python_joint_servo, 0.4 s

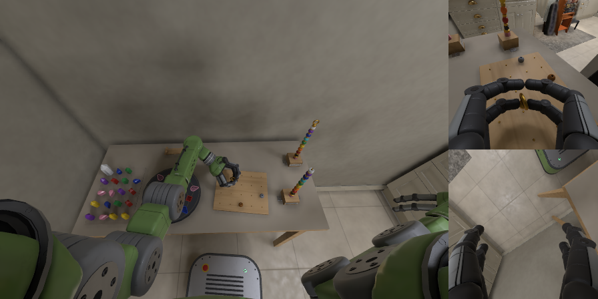R joints 63 5 80 22 129 137 6, 300 -634 219, 0 0 -100, 51 86 0, 126, tips 18 -74 147, 18 74 147, -18 74 147, -18 -74 147. L joints -4 13 38 23 94 -120 16, 467 -32 66, -35 -77 -54, -91 42 0, 0, tips 18 9 128, 18 -6 127, -18 -12 129, -18 13 129. Torso joints 777. Base. Camera 107 2 814, 58 4 -81, 6 -100 0
right.servo_j([1.106, 0.079, 1.400, 0.392, 2.243, 2.383, 0.105])
right.gripper.move(0.126)
right.move_thumb(0.018, -0.074, 0.147)
right.move_index(0.018, 0.074, 0.147)
right.move_middle(-0.018, 0.074, 0.147)
right.move_ring(-0.018, -0.074, 0.147)
left.servo_j([-0.077, 0.227, 0.660, 0.405, 1.642, -2.100, 0.284])
left.gripper.move(0.000)
left.move_thumb(0.018, 0.009, 0.128)
left.move_index(0.018, -0.006, 0.127)
left.move_middle(-0.018, -0.012, 0.129)
left.move_ring(-0.018, 0.013, 0.129)
torso.move(0.777)
base.move(0.000, 0.000, 0.000)

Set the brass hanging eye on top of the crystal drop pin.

right.servo_j([1.106, 0.079, 1.395, 0.395, 2.246, 2.379, 0.109])
left.servo_j([-0.175, -0.068, 0.969, 0.646, 1.689, -2.042, 0.598])
left.gripper.move(0.001)
left.move_thumb(0.018, 0.010, 0.128)
left.move_index(0.018, -0.007, 0.127)
left.move_middle(-0.018, -0.007, 0.127)
left.move_ring(-0.018, 0.007, 0.127)
torso.move(0.779)
